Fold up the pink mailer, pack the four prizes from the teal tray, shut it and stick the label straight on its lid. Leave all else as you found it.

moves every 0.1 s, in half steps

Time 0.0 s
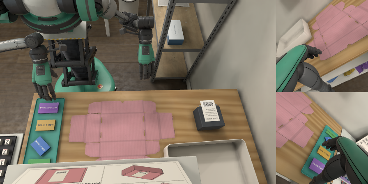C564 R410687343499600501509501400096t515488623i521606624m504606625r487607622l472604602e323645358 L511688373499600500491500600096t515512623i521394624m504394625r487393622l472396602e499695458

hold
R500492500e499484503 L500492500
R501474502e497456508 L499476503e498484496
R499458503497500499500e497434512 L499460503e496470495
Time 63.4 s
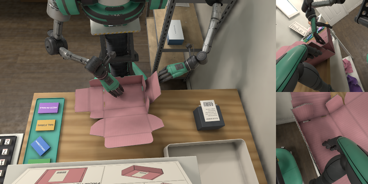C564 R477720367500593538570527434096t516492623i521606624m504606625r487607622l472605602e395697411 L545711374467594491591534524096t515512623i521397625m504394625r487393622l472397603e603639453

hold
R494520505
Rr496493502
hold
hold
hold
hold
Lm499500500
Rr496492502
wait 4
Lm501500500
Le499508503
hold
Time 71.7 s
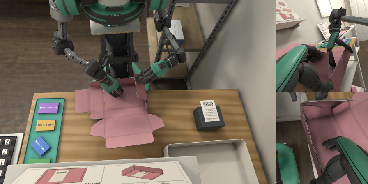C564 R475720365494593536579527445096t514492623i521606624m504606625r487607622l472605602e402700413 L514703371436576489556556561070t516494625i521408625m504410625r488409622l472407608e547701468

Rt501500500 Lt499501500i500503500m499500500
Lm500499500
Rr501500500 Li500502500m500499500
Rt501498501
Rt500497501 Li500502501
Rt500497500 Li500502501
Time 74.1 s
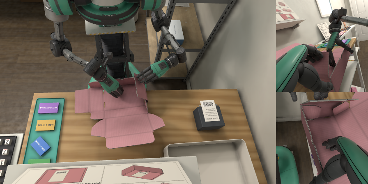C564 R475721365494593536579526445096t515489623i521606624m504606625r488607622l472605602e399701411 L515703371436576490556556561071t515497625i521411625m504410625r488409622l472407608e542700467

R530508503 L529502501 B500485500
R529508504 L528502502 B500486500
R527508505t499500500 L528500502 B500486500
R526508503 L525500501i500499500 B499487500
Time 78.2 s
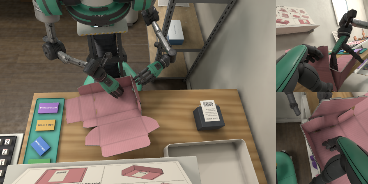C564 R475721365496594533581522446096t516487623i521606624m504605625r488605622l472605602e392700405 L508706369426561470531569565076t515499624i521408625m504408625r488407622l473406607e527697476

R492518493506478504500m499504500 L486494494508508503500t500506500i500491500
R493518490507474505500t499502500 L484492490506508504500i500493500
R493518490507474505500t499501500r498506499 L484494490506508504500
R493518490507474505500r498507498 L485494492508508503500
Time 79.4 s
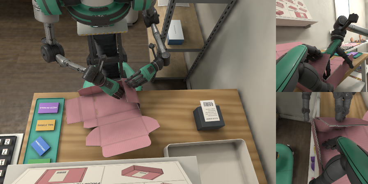C564 R473722362488595530592522467096t516491623i521606624m504605625r486612620l472605602e392697399 L497705367421558480528563573078t515500624i521406626m504407625r488406622l473406608e528699473

Rr501498501 L487510491497494504500t500495500i500504500m500505500r500505500l500504501
Rt498502501m500506500r501496501 L494508487491504504500t500496500i500504500m500505501r500504500l500503501
Rr501496501 L498504487488508503500i500504500
Rr501496501 L500502491494506501500t500492500m500502500
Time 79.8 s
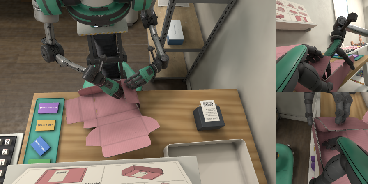C564 R473721362488595530592522467096t515492623i521606624m504606625r487609621l472605602e392697399 L496706365419554477527568568070t516496624i521411626m504412625r488411622l473410609e525700471

Rm501506500r500496501 Lt500481500i500507501m500503500r500504500l500503501
Rt499501500r500497501 Lt500476498i500509500m500505499
Rt500499500r500497501 Lt499483499i500506500m500503500
Rt501495500m500507501 Li500505499m500507500r500506500l500505500
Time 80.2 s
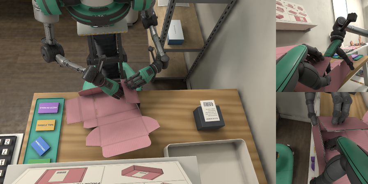C564 R473722361488595530592522467096t514492623i521606624m504605625r488607621l472605602e392697399 L495706365419555478527568568048t517480624i521419626m504415625r488413622l472412610e526700471

Lt498496499i500504499m500508500r500512500l500510500
Lt498498500i500503500r500512500l500509499
Rt500499500m500507500r499500500 Lm500505500r500510500l500507500
Rr500501500 Lt498499500l500503500
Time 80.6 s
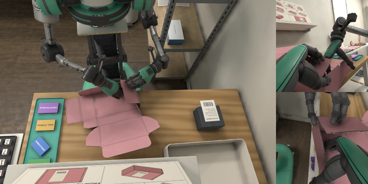C564 R473721361489595530592522467096t515488623i521606624m504606626r487605622l472605602e392697399 L495706365419555478527568568044t517481624i521423626m504423625r488420622l473423609e526700471

Rm500507499 Lt498500500i500499500
Rm500508499r500501500
L500506500t498501500m500499500
Rm499508499 L501510502i500499500
R496510502 L504512503
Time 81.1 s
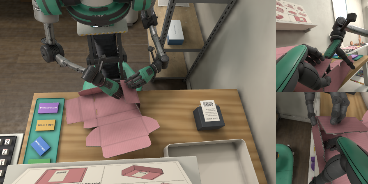C564 R473721361489595530592522467096t515488623i521606624m504606626r488606622l472605602e392697399 L495706365419555477528568567045t516482624i521422626m504422625r488421622l473424609e526700471

R494496501 Lt499499500i500501500m500501500r500501499l500502500
R483480497505498506500 L502506499
R464464491m500502499 Lr500500499
R447456488m500495500 Lt499500500r499500500
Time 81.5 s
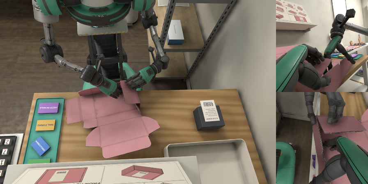C564 R469717361486594532592525469096t515488623i521606624m504613625r487607622l472605602e391696398 L496707365419554478528568567044t516482624i521422626m504423625r488419621l472426609e525700471

R441458484502502499500m500494501
R438464472505508496500m500495501
R431472453511518486500
R428480437517526476500
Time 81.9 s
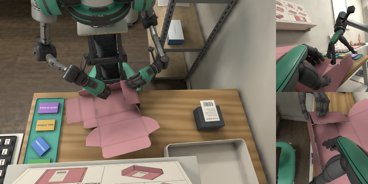C564 R455709355493593536591521463096t515488623i521606624m504607625r487607622l472605602e383694398 L496707365419555478528568568044t516482624i521422626m504423625r488419621l472426609e525700471

R428486428519532471500
R428486424519534471500
R429488426519536471500
R427490426519536471500e496500502
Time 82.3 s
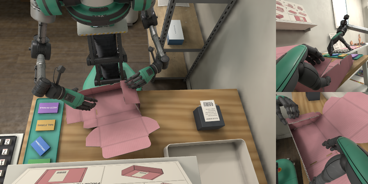C564 R441706339524585547582509443096t515488623i521606624m504607625r487607622l472605602e378694400 L496707365419555478528568568044t516482624i521422626m504423625r488419621l472426609e525700471

R428490428519536471500
R430490429519534471500
R430490427519534471500
R444492443516528477500
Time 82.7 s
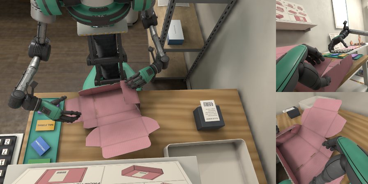C564 R426703323554569548565502424096t515488623i521606624m504607625r487607622l472605602e378692397 L496707365419555478528568568044t516482624i521422626m504423625r488419621l472426609e525700471

R473496471507516488500
R495500494501504497500
hold
hold
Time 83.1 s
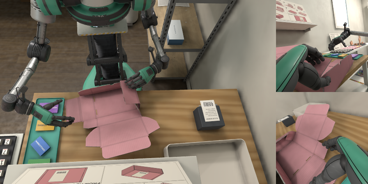C564 R423702320561564546560500420096t515488623i521606624m504607625r487607622l472605602e378692396 L496707365419555478528568568044t516482624i521422626m504423625r487419622l472426609e525700471

Lr500501500
R502502495500502500500
R515512466508510498500
R531522430515520495500
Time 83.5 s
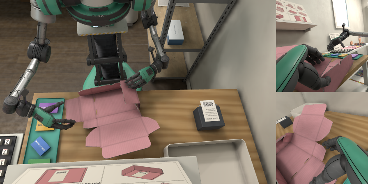C564 R425704315564561546556503417096t515488623i521606624m504607625r487607622l472605602e379691395 L496707365419555478527568568044t516482624i521422626m504423625r487418622l472426609e525700471

R539526410517526494500 Lr500501500
R542528411518528496500 Lr500501500
R545526418516526497500
R550524429513524496500
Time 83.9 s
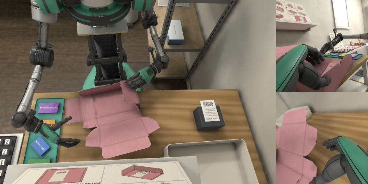C564 R434709296575553540540513409096t515488623i521606624m504607625r487607622l472605602e387686383 L496707365419555478528568568044t516482624i521422626m504423625r488419622l472426609e525700471

R559514461509516496500
R564506496 Lr499500500
R567500514
R562498519499502503500e509518518
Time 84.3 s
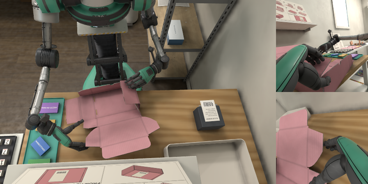C564 R448711295577551538536515408096t515488623i521606624m504607625r487607622l472605602e394686382 L496707365419555478528568568044t516482624i521422626m504422625r487418622l472426609e525700471

R539488517498500501500e494512514
R509478518497498499500
R496472520497496499500 Lr501500500
R493470519497494499500
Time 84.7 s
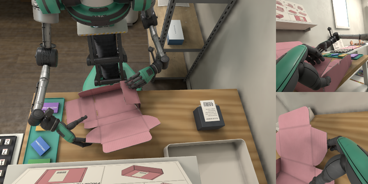C564 R451706299577552538537513408096t515488623i521607624m504607625r487607622l472605602e392688385 L496707365419555478527568568044t516482624i521422626m504423625r487418621l472426609e525700471

R493470517496494497500
R493470517498494496500
R491470518499494498500i500499500
R493472517497494499500
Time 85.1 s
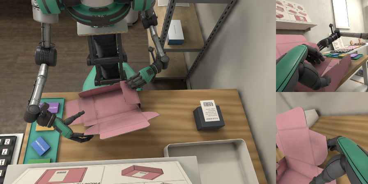C564 R449699303576551541541511409096t515488623i521605624m504607625r487607622l472605602e390689386 L496707365419555478527568568045t516482624i521422626m504422625r488418621l472426609e525700471

R496482511
R497492504
hold
hold
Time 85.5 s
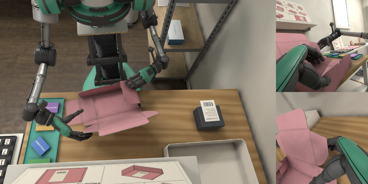C564 R448698304575551541542510410096t515488623i521605624m504607625r487607622l472605602e389689387 L496707365419555478527568568045t516482624i521422626m504422625r488418621l472426609e525700471

R494486516497494499500 L497500499505498497500
R489472532495486498500 L496500497512496497500t499503500i500497500m500499500r500498500l500496501
R485466538492484497500 L496500495513496496500t499509500i500492500m499493500r500495500l500488500
R485468538494484496500 L495500494513498494500t500513500i500489500m499489500r499493500l501486500
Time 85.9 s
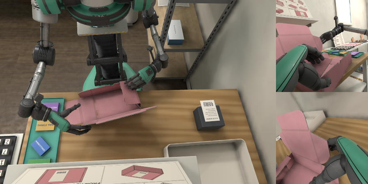C564 R446692310572552545550506414096t515488623i521605624m504607625r487607622l472605602e387690388 L495708364421559480528562573054t515487625i521417626m504418625r488414621l472418610e527699472

R485474538495486498500 L495500494514498493500t500511500i500491500m500489500r499494500l500487498
R485482538495490498500 L496500491514500493500m500494500r499496500
R486486540496492497500 L496500491513500494500
R486488540497494499500 L497500493512500492500
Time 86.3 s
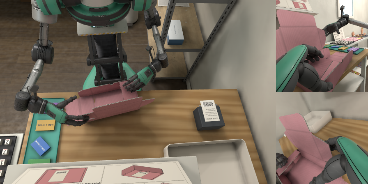C564 R443688319570553549556502417096t515488623i521605624m504607625r487607622l472605602e384692392 L494708363425564486530553579070t515496624i521410626m504410625r488408621l472408608e531699470

R486490540497494499500i500498500 L495500494514502491500
R485492538497494499500i500497501 L494500492514502491500
R492496524i500496501 L494502492515500484500r499501501
R497498508i500495502 L493504495516498477500
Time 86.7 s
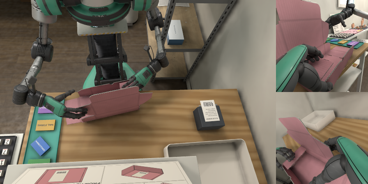C564 R441687326569553550558501419096t515488623i521603624m504607625r487607622l472605602e381694397 L493708362432573493536541584071t515496624i521410626m504410625r488408621l472408608e536699467

Ri500494502 L492506493516496472500
R499500498500498500500i500494502 L492506493517496472500r499502500
Ri500495501 L495506494518496473500
L495508494519496475500
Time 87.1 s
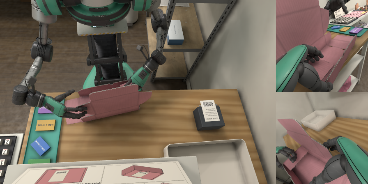C564 R440687325568553550559501419096t515488623i521598626m504607625r487607622l472605602e381693397 L493710361448585501540523589071t515497624i521410626m504410625r488409622l472408608e542697462

L496508495521494474500
L496508495520494473500
L496508495518496473500
L496508497517496476500l500501500
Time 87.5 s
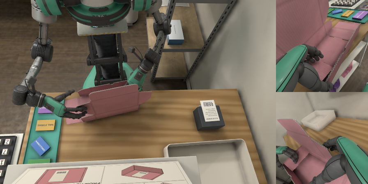C564 R440687325568553550559501419096t515488623i521597626m504607625r487607622l472605602e381693397 L492712360466593512539503592071t515497624i521410626m504410625r488410621l473408608e545697452

L499506498511498486500
hold
Ri500498501 L501502502502500499500l499499500
hold
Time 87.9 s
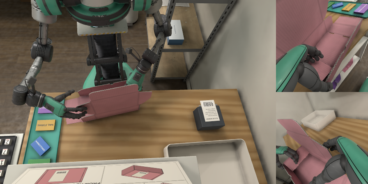C564 R440687325568553550559501419096t515488623i521597627m504607625r487607622l472605602e381693397 L493713360470594514538498593071t515496624i521410626m504410625r487409622l473407608e546697449

Ri500498500 Ll499500500
Ri500499500 Ll499502501
R495500498t500502501i500501500m500497500r500497500l500498501 Ll499502501
R467502487t500508501i500505499m500491500r500492500l500494504 Ll499503501
